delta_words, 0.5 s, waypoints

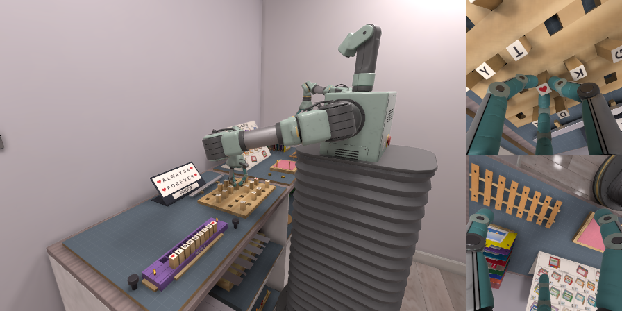R 514 213 1547, 0 100 0, -64 0 -76, 142, tips 0 -82 147, 71 41 147, -71 41 147. L 7 428 981, -1 100 0, -53 0 -85, 19, tips 0 15 147, 17 -9 147, -15 -9 147. Base. Camera 492, -1 28 96, 100 2 0

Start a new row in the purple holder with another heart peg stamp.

R right 0t500500500i500500500m500500500 L left 8 up 68 near 19 cw 7 close 17t500495496i491505495m509505494 B500500500
